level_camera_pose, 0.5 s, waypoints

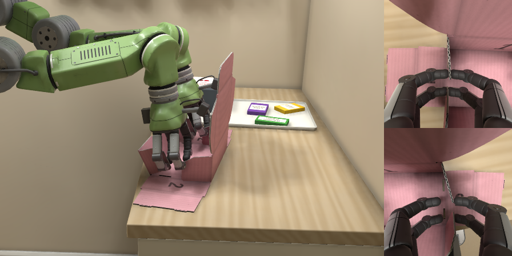R -21 448 1008, 18 98 -3, -22 1 -98, 21, tips 18 -19 131, 18 18 131, -18 18 131, -18 -17 131. L 33 457 1214, 32 94 -7, -21 0 -98, 0, tips 18 10 128, 18 -6 128, -18 -7 128, -18 6 128. Base. Camera 481, 1 34 94, 100 -3 0
R495612502518598497478501402021t500500500i500500500m500500500r500500500 L508614554532594493479500402000t500500500i500500500m500500500r500500500 B500500500

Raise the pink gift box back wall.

R495612503519598497479501402006t500508500i500492500m500492500r500507500 L508615554532595493479500402000t500496498i500507496m500509495r500491494
